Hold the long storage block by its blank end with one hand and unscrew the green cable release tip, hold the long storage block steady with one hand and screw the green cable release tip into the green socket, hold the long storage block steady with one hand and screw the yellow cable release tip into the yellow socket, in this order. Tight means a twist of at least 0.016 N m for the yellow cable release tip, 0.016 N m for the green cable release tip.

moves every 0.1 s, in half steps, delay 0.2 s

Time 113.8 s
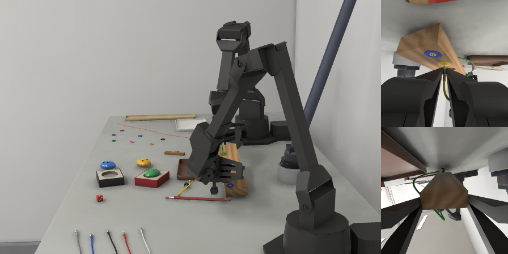C513 R531608636505521402599488502060 L525611594540537584409505542006

hold
hold
hold
hold
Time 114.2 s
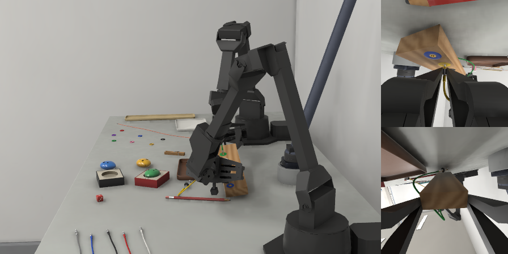C513 R531608636505521402599488502060 L525611594540537584409505542006

L498500501
L500502500
L500502500500500500500
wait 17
L497484503503500503500
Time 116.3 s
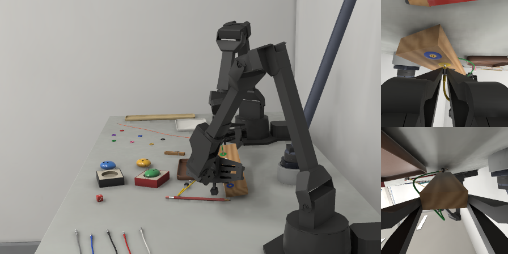C513 R531608636505521402599488502060 L525611594540537584409505542006

L493468506506500507500
L492466507507500508500
L492464507
hold
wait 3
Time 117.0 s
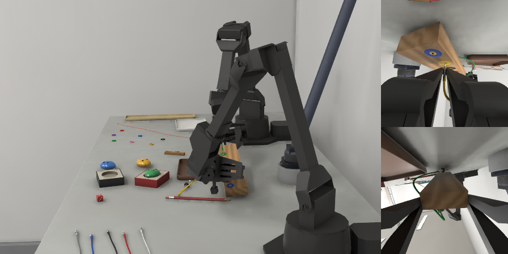C513 R531608636505521402599488502060 L525610594540537584409504542006

hold
L495488506503498503500
L497502505500498500500
L499504504
hold
L501502502500500500500
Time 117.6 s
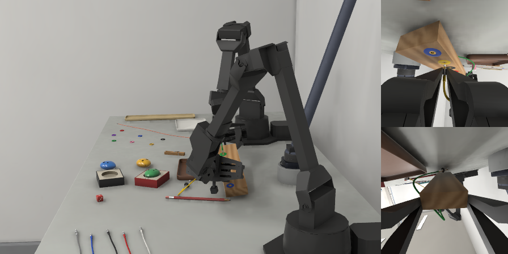C513 R531608636505521402599488502060 L525610594540537584409504541006

hold
hold
hold
hold
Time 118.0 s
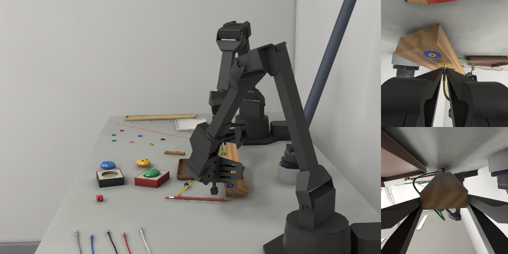C513 R531608636505521402599488502060 L525611594540537584409504541006

hold
L499484502503500503500
L497470503506500507500
L497466503
hold
L497468503506500507500
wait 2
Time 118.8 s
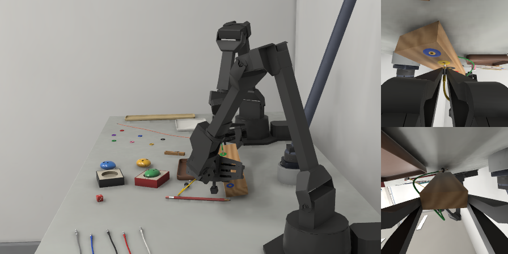C513 R531608636505521402599488502060 L525610594540537584409504541006

hold
hold
hold
L495474504500494492500
L495474504494488479500
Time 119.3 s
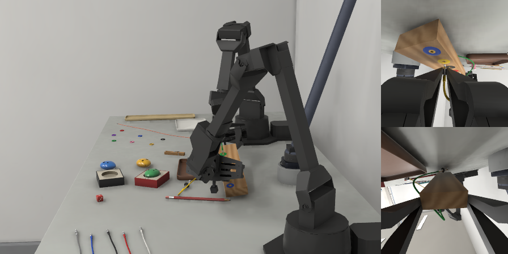C513 R531608636505521402599488502060 L525610594540537584409503541006

L495474504494488479500
hold
hold
hold
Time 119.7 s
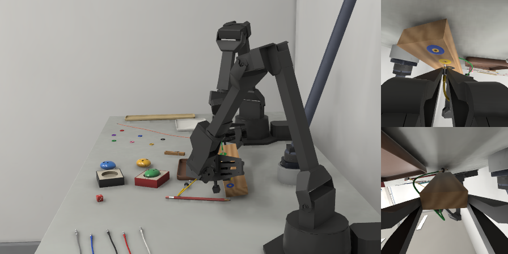C513 R531608636505521402599488502060 L525610594540537584408516536006

hold
hold
L496488501502500501500
L498500499499500498500
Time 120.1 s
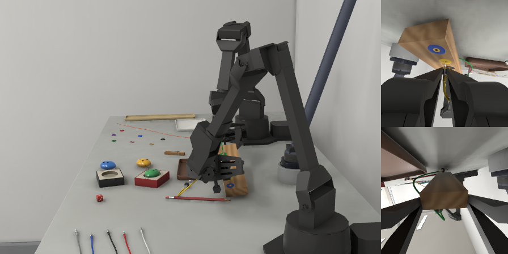C513 R531608636505521402599488502060 L525610594540537584408517536006

L498504499
hold
L498500501
hold
hold
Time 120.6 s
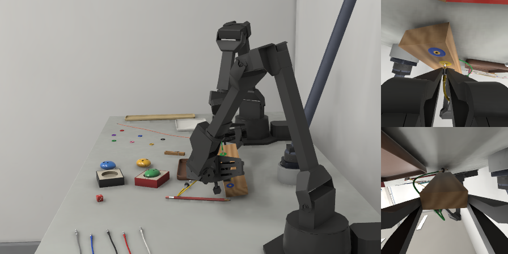C513 R531608636505521402599488502060 L525611594540537584408518536006

hold
hold
hold
L498496501502500499500
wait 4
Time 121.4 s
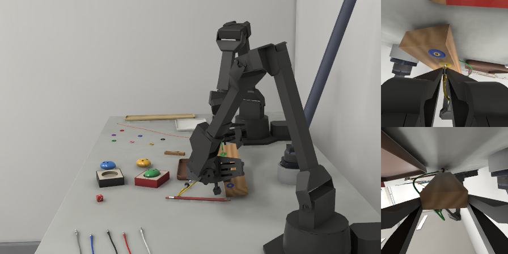C513 R531608636505521402599488502060 L525611594540537584408518536006

hold
L494480502505500503500
L491468505506500507500
L491466505
L491464505509498508500
L489466505509498508500
hold
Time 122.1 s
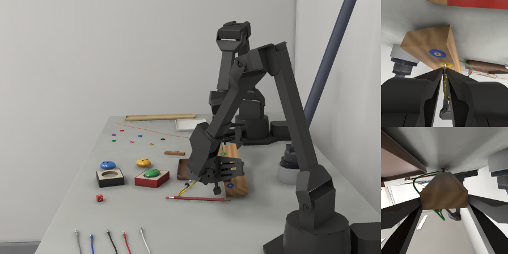C513 R531608636505521402599488502060 L525610594540537584409518536006

hold
hold
hold
hold
L493470506
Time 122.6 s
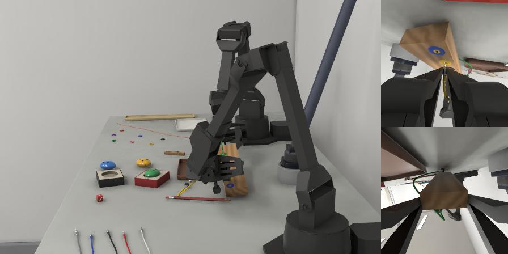C513 R531608636505521402599488502060 L524610594540537584408518536006

L496470507
hold
hold
L496472507
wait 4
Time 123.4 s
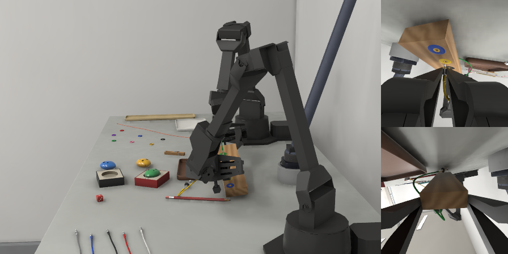C513 R531608636505521402599488502060 L524610594540536584408517536006

hold
L497490505502500501500
L499504504499500498500
L501508504
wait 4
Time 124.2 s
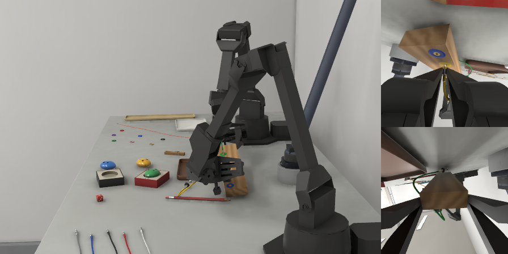C513 R531608636505521402599488502060 L525611594540537584408519536006

hold
hold
L499500502
L501500502499500498500
L501502502
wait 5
L501500502504502505500
L501500502505504511500
L502498501509506516500
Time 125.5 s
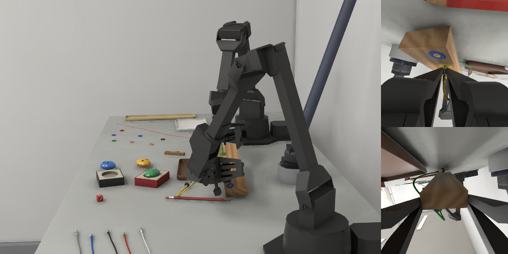C513 R531608636505521402599488502060 L525611594540537584408519535006

L502498501509506516500
L502498501508504512500
hold
hold
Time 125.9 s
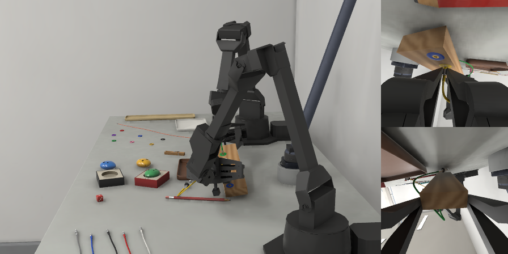C513 R531608636504521402599487502060 L525611594540537584408511539006

hold
hold
hold
L501496502500500500522
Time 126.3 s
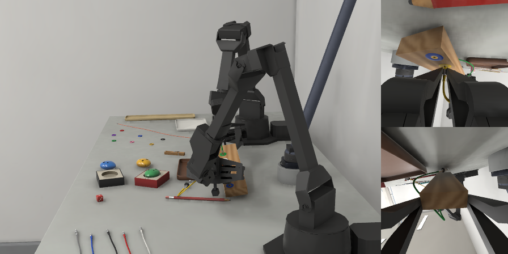C513 R531608636504521402599487502060 L525611594540536584409508540006

L499494504502500501500
L497492505
L497490505501496504500
L497482509491482505500
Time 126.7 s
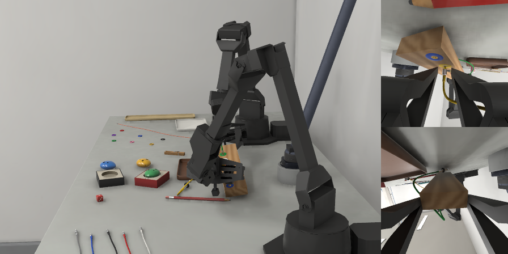C513 R531608636504521402599488502060 L525612594540536584409508540028

L499474511479464508500
L504470513462452505500
L508468512449446503500
L507472510443446496500
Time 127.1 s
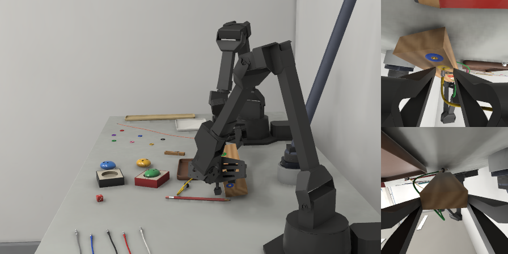C513 R531608636504521402599488502060 L525612595528546584404511526028

L506476507442450494500
L500476506446452493500
L495478506445454491500
L494486502445454489500
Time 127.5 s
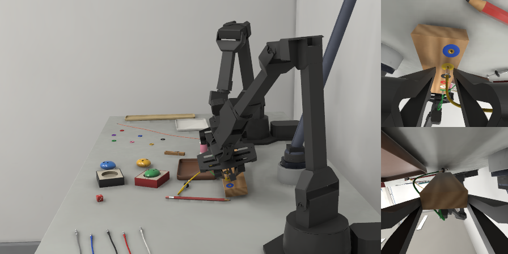C513 R531608636504521402599488502060 L527613595511573568403524490028

L493492496441452484500
L492492494441444476500
L493498492437430464500
L492498494443416456500
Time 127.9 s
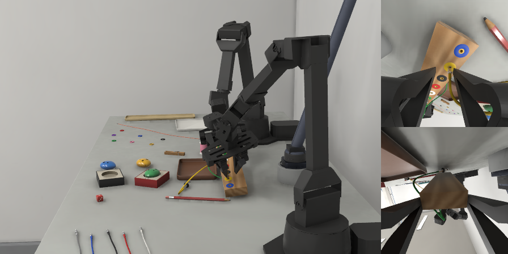C513 R531608636504521402599488502060 L527613593505590543415527454028

L493496496451406454500
L494494500462396457500
L494494502470388463500
L492492507478380469500
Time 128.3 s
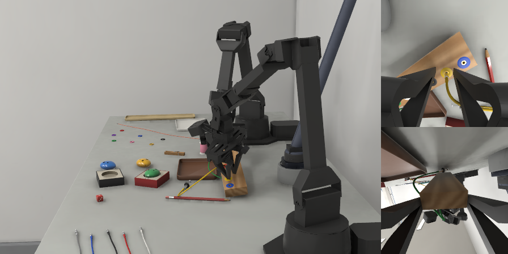C513 R531608636504521402599488502060 L527614592514597520456524414028

L493492511482374474500
L492494509482370476500
L495498506481368477500
L495498506478364475500
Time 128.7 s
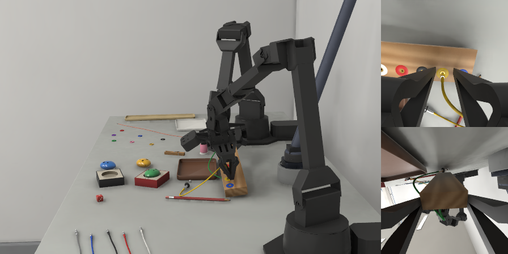C513 R531608636504521402599488502060 L526615592517597517515515402028

L497498505481368477500
L497496505487402483500
L497494505493444492500
hold
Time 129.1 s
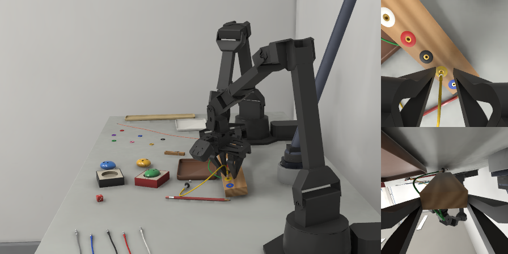C513 R531608636504521402599488502060 L526615592517597518582496443028

hold
hold
hold
hold
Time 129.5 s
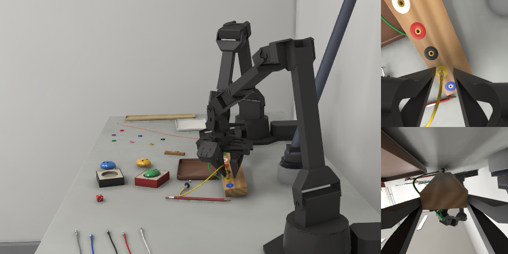C513 R531608636504521402599488502060 L526615592517597518587494451028

L495494506502498501500
L491494505
hold
L489494505
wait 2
L494492508505498503500
hold
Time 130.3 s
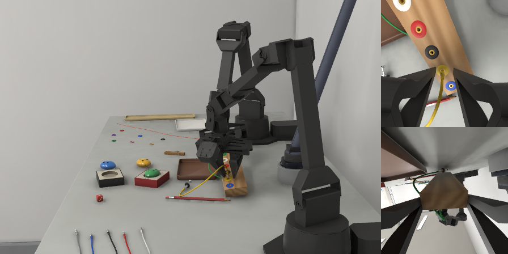C513 R531608636504521402599488502060 L526615592517597518587494451028

hold
hold
hold
L495490506
L493490506
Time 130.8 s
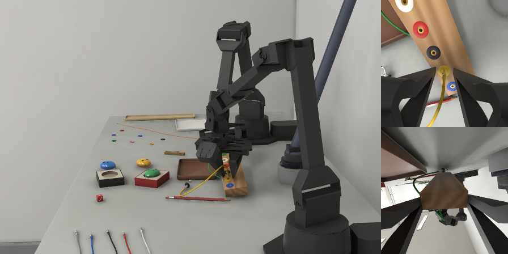C513 R531608636504521402599488502060 L525615592516597519587495451028

L494490508505498503500
hold
hold
L495490506
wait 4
L497484505504500501472
L499478504
hold
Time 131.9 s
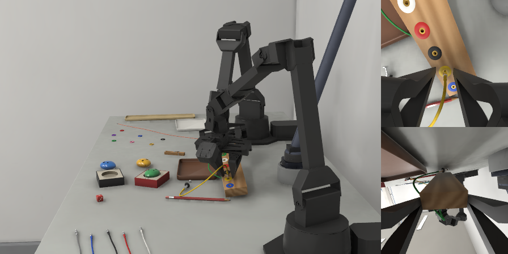C513 R531608636504521402599488502060 L525615593516597519587495451028

L499476504506508505500
L497476505512542511500
L497478505519584522500
L499478504525618528500
